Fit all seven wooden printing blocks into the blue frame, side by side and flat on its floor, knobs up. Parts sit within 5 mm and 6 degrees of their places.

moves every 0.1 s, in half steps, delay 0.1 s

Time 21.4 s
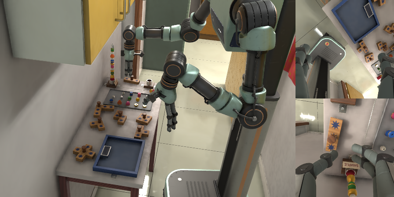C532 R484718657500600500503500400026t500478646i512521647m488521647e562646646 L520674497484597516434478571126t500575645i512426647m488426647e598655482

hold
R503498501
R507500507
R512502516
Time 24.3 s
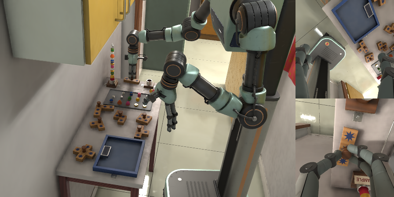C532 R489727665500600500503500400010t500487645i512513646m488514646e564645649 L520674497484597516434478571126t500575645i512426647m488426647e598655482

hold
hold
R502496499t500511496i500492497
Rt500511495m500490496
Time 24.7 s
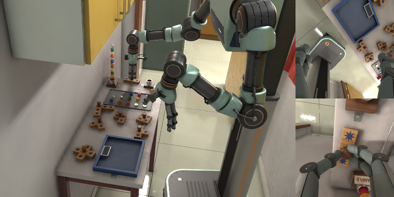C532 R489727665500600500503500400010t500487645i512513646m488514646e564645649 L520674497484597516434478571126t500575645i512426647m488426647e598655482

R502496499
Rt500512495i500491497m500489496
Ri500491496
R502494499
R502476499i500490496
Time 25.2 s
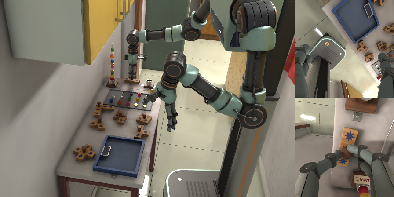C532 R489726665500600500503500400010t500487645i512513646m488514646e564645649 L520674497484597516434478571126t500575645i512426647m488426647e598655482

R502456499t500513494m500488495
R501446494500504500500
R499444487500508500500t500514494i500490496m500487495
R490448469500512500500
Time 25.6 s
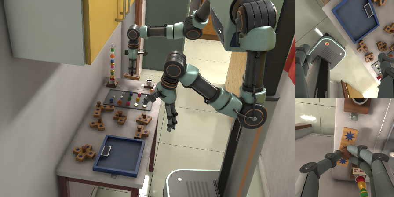C532 R489716663500600500500500400009t500487645i512513646m488514646e567644652 L520674497484598516434478571126t500575645i512426647m488426647e598655482

R483460447500518500500
R473472423500524500500
R468482407499526498500
R467490405499526498500
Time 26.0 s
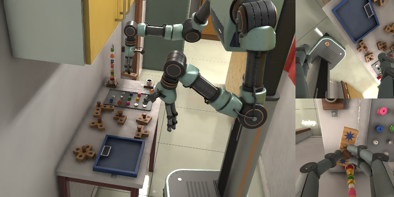C532 R484710651500600500486500401009t500487645i512513646m488514646e565646647 L520674497484598516434478571126t500575645i512426647m488426647e598655482

R471496412500524500500
R477498429500516500500
R486496455500510500500
R493498478
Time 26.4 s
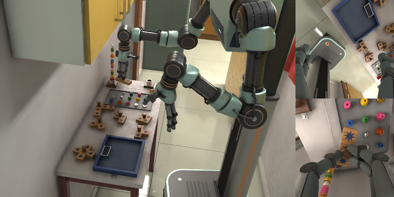C532 R479709633501600500471500404009t500487645i512513646m488514646e558650632 L520674497484597516434478571126t500575645i512426647m488426647e598655482

hold
hold
hold
hold
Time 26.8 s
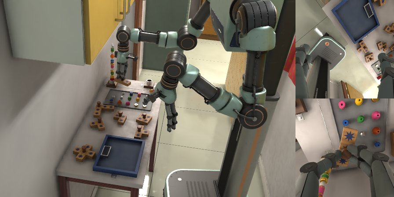C532 R478710632501600500470500405009t500487645i512513646m488514646e557650629 L520674497484597516434478571126t500575645i512426647m488426647e598655482

B500500501
B500500506
B500500516
B500500528
B500500539
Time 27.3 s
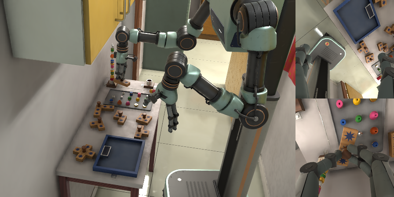C532 R476710629501600500472500404009t500487645i512513646m488514646e555650629 L521674495484598515432478570126t500575645i512426647m488426647e600655481

B500500549
B500500556
B500500565
B500500569
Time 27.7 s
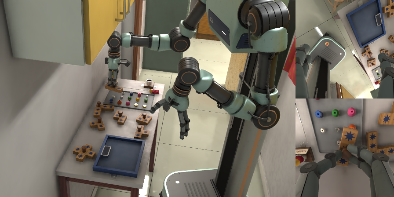C532 R467710610501600500486500401009t500487645i512513646m488514646e545650621 L530674484482598513423478559126t500575645i512426647m488426647e610655482

B500500575
B500500578
B500500578
B500500576
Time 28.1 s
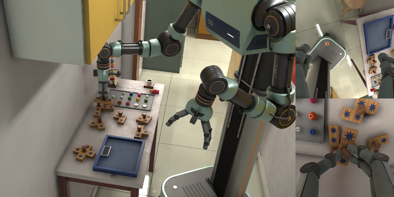C532 R458710578501600500509500400009t500487645i512513646m488514646e532650606 L548674469480597509411478541126t500575645i512426647m488426647e626655485

R503496501 B500500571
B500500568
B500500561
R501498502498500501500 B500500553
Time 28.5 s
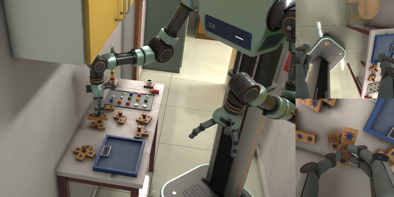C532 R456709541501600500533500406009t500487645i512513646m488514646e520650585 L570674458478597504404478518126t500575645i512426647m488426647e644655493

B500500544
B500500534
R501498502 B500500522
B500500511
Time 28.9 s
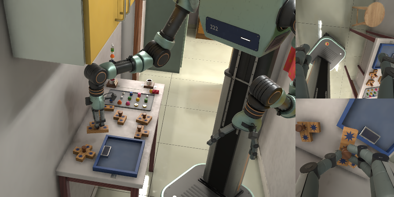C532 R459709523500600500544500410009t500487645i512513646m488514646e517650576 L582674454478597501403478506126t500575645i512426647m488426647e650655498

hold
hold
R508498486500504500500 B500500500
R518498468498508501500
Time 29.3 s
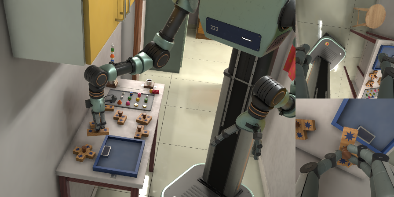C532 R459709522500600500545500411009t500487645i512513646m488514646e517650576 L583674454478597501403478505126t500575645i512426647m488426647e650655498

R529498444497514499500
R535500428497520499500
R539500419498522501500
R539502419498524501500
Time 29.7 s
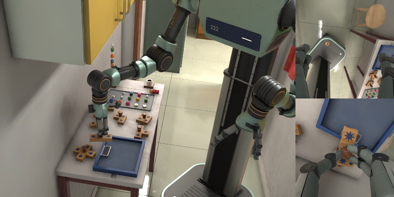C532 R464710510501600498536498407009t500487645i512513646m488514646e521650567 L583674454478597501403478505126t500575645i512426647m488426647e650655498

R536508426496522500500
R532516438496520500500
R524524452497516499500
R517530466497512499500
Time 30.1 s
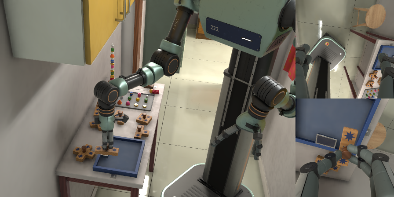C532 R473713493500600496518496402009t500487645i512513646m488514646e527648552 L583674454478597501403478505126t500575645i512426647m488426647e650655498

R508532483497508499500
R504530495
R501516502
hold
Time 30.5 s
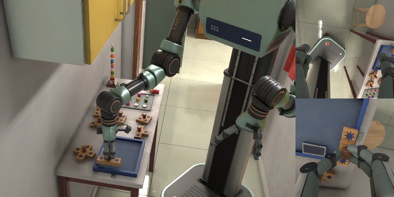C532 R475719489500600496514496401009t500487645i512513646m488514646e526647550 L583674454478597501403478505126t500575645i512426647m488426647e650655498

hold
hold
R502500503501502502500
R501504506505502504500
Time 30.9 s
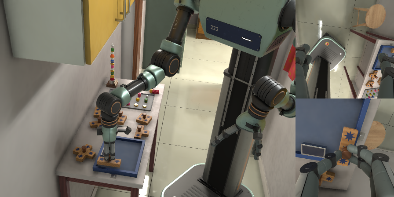C532 R475720489500600496513496401009t500487645i512513646m488514646e527647550 L583674454478597501403478505126t500575645i512426647m488426647e650655498

R502506503
R501506502
R501510502
R499512503
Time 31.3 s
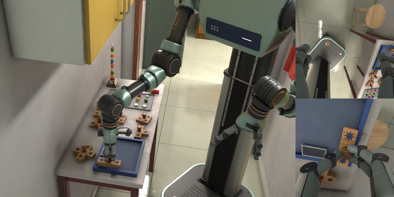C532 R475722490499600498513498401009t500487645i512513646m488514646e527647550 L583674454478597501403478505126t500575645i512426647m488426647e650655498

R497508499
R497506499
R497504499
R497504499
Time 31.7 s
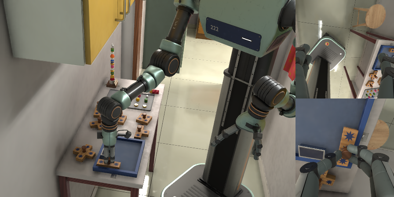C532 R474725489499600498513498401009t500487645i512513646m488514646e526646549 L583674454478597501403478505126t500575645i512426647m488426647e650655498

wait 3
R501498502
Rt500510496i500492497m500490496
Rt500503499i500497499m500496499
Rt500499500i500501500m500501500
Rt500498500i500502500m500502500
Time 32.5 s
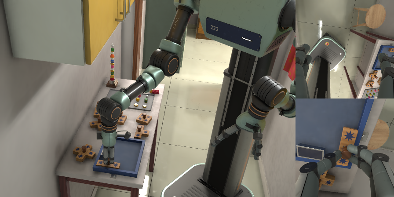C532 R474725489499600497513498401013t500485645i512514646m488516647e525645549 L583674454478597501403478505126t500575645i512426647m488426647e650655498

Rt500497500i500503500m500503500
Rt500496500i500504500m500504500
Rt500494500i500506500m500506500
Rm500504500
Rm500502500
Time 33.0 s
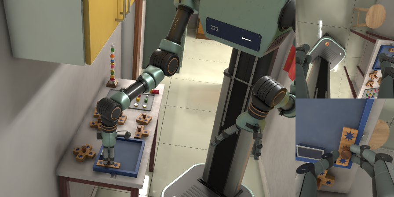C532 R474725489499600497513498401022t500480645i512519646m488520647e525645549 L583674454478597501403478505126t500575645i512426647m488426647e650655498

hold
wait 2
R501478502
R502460503
R499456513
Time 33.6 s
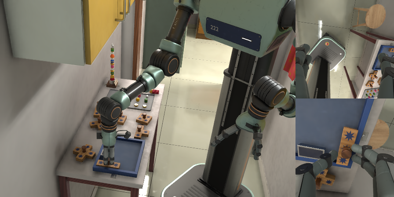C532 R474722489499600497513498401026t500478645i512521646m488521647e526646549 L583674454478597501403478505126t500575645i512426647m488426647e650655498

R496460528500498500500
R489470554501496502500
R483480579
R480488597503496501500
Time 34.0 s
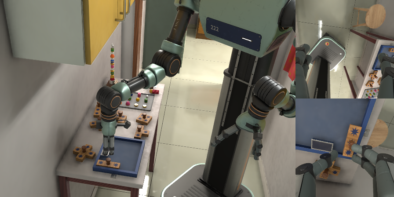C532 R473715495498600498514498401026t500478645i512521646m488521647e528649555 L583674454478597501403478505126t500575645i512426647m488426647e650655498

R480496604503496501500
R479498605504496502500
R479498605504496502500
R477500604504496502500
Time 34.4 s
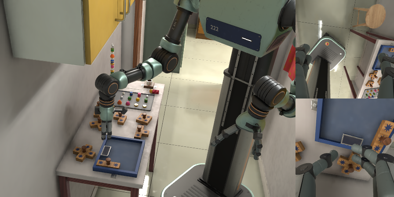C532 R467714520496600500518500402026t500478645i512521646m488521647e525653579 L583674454478597501403478505126t500575645i512426647m488426647e650655498

R479500603503494501500
R479498603503494501500
R479498603504496502500
R479498605504496502500
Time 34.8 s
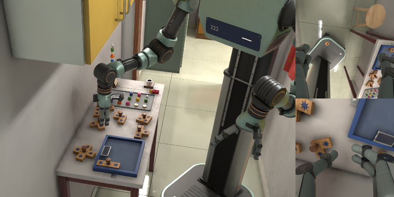C532 R463714540496600501521502402026t500478645i512521646m488521647e522651594 L583674454478597501403478505126t500575645i512426647m488426647e650655498

R479498603501496502500
R478498601501496502500
R479500603504496502500
R480500604504496502500
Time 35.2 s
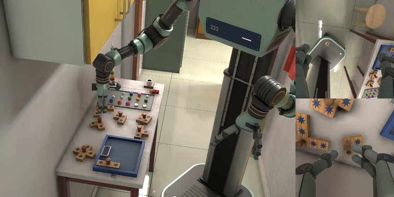C532 R456714566494600503524505403026t500478645i512521646m488521647e515638621 L583674454478597501403478505126t500575645i512426647m488426647e650655498

R481502602503496501500
R482508592503496501500
R486516575501496502500
R493522549501498502500
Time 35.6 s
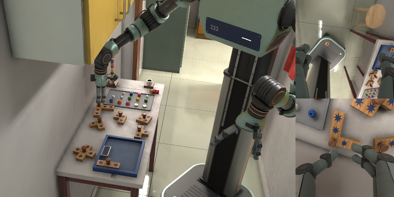C532 R452716587493600505527507404026t500478645i512521646m488521647e511626633 L583674454478597501403478505126t500575645i512426647m488426647e650655498

R498524527
R499514510
hold
hold
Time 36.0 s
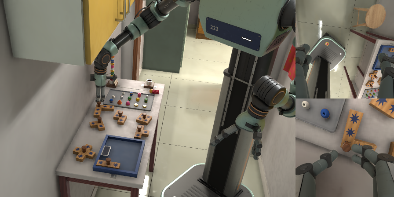C532 R450720592492600505528507404026t500478645i512521646m488521647e512627632 L583674454478598501403478505126t500575645i512426647m488426647e650655498

hold
R504514502497500502500
R504528502494500501500t500502500i500498500m500497500
R504528502t500504499m500497499
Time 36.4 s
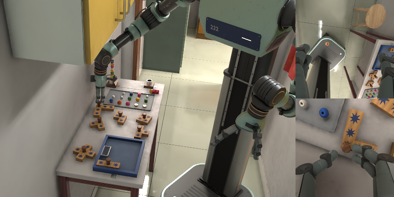C532 R451724592492600503528505404025t500479645i512521646m488521647e513628631 L583674454478598501403478505126t500575645i512426647m488426647e650655498

R503520501497500499500t500503500m500497500
R502512499t500504500i500496500m500495500
hold
Rt500504500i500496500m500495500
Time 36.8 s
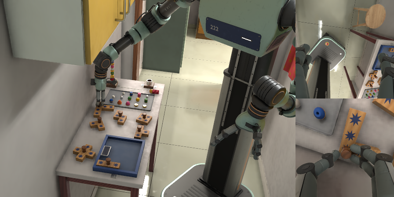C532 R451727592492600502528504404018t500483645i512518646m488517647e514631630 L583674454478598501403478505126t500575645i512426647m488426647e650655498

R503498501t500504500i500496500m500495500
Rt500504500i500496500m500498500
Rt500501500i500499500
Rt500506497i500496498m500494497
Rt500512495i500492497m500489496
Rt500515493i500489496m500487495
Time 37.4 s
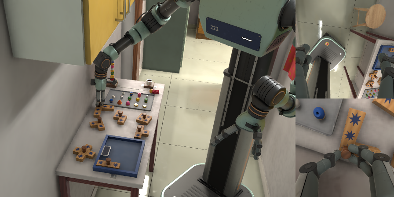C532 R451727592492600502528504404012t500485645i512515646m488514647e514631630 L583674454478597501403478505126t500575645i512426647m488426647e650655498

hold
Rt500515493i500489496
hold
R503494501
